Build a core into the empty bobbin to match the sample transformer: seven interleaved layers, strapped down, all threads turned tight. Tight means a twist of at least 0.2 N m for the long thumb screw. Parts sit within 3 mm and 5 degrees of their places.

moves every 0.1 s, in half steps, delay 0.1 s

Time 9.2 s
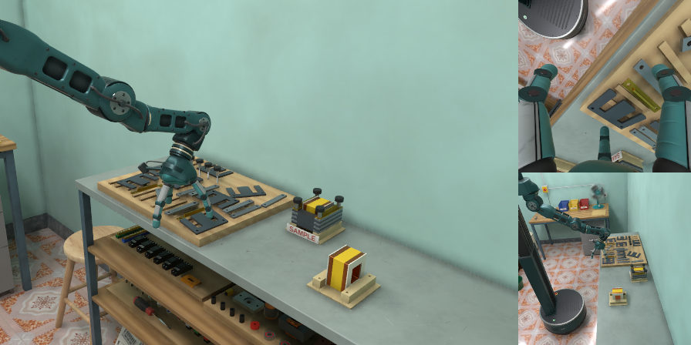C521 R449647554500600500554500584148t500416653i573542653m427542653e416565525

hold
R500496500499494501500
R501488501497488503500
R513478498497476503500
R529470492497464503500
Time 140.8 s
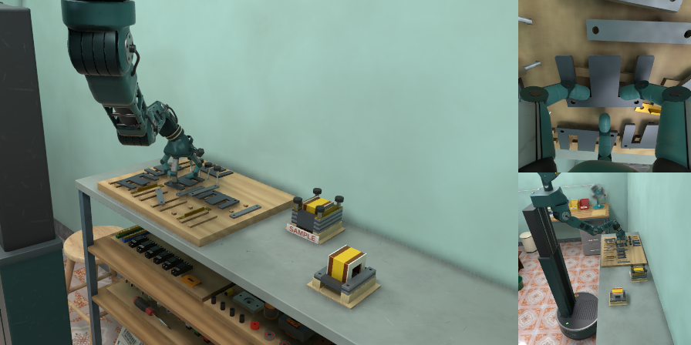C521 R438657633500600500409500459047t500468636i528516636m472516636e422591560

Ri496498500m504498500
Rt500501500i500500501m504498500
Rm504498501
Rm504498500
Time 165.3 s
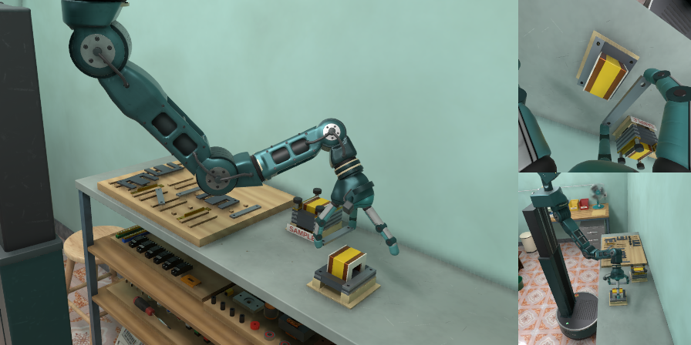C521 R553635501503600500430502571148t500384631i563536652m437536653e477598505

hold
hold
R500500500
hold
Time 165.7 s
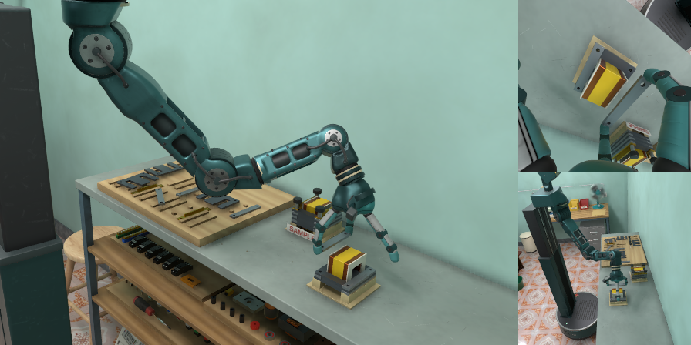C521 R553637500500600500427500568148t500384631i563536652m437536653e477598504

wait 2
R500502500
R500508500
R500520500
R500532497
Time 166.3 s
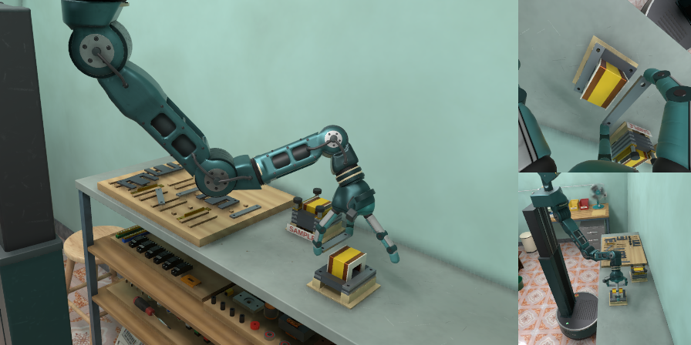C521 R553638500500600500427500569148t500384631i563536652m437536653e477598504

R501540499
R500544500
R500536500
R501526499500500500500
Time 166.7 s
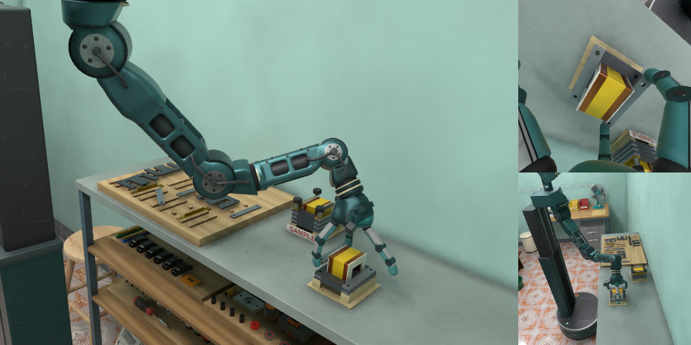C521 R553646499500600500427500569148t500384631i563536652m437536653e475599504

R503516497
R501510499
R501506499
hold
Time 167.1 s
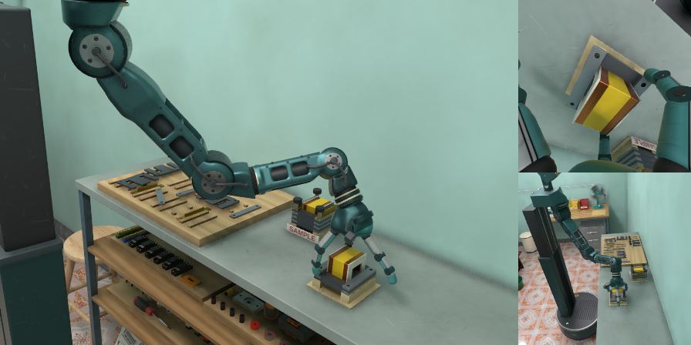C521 R553651499500600500427500569148t500384631i563536652m437536653e475599504

hold
hold
Ri501501502m499501502
Ri498499503m502499503
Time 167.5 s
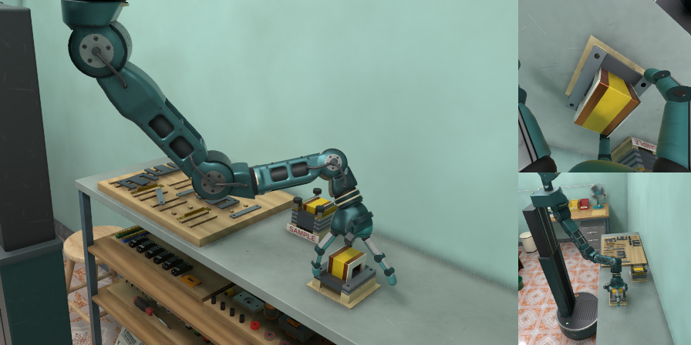C521 R553651499500600500427500569148t500384631i563536652m437536653e475599503

Ri496497504m504498504
Ri497498503m502499503
Ri500500502m499501501
Ri506503499m492504498
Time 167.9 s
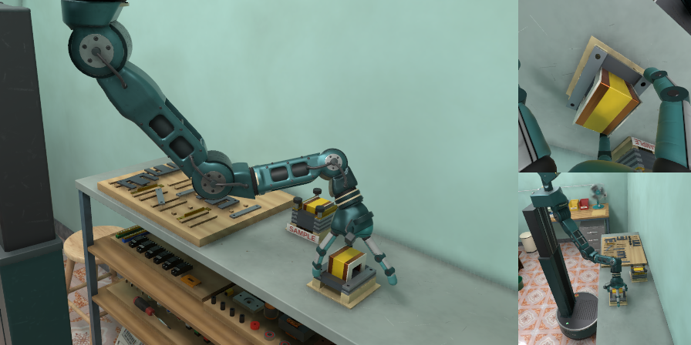C521 R553651499500600500427500569148t500384631i564537655m436537656e475599503

hold
Ri508504497m494504497
hold
hold
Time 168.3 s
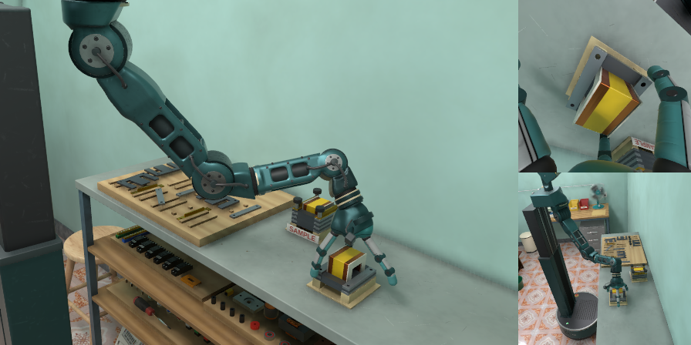C521 R553651499500600500427500569148t500384631i569540654m429541654e475599503

R500496500
R500492500
R500478500
R500464500
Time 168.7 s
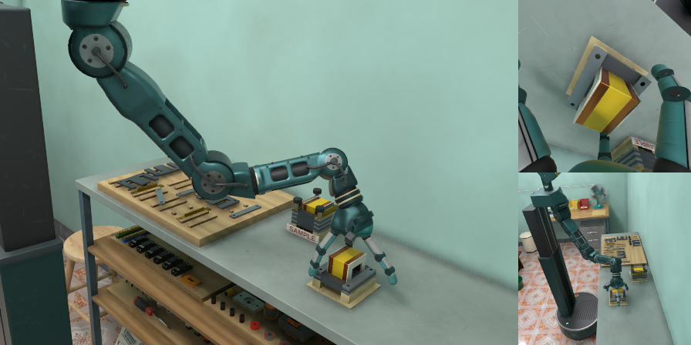C521 R553650499500600500427500569148t500384631i573542653m428542653e475599503

R500452500
R499450501
R500460500
R500474500
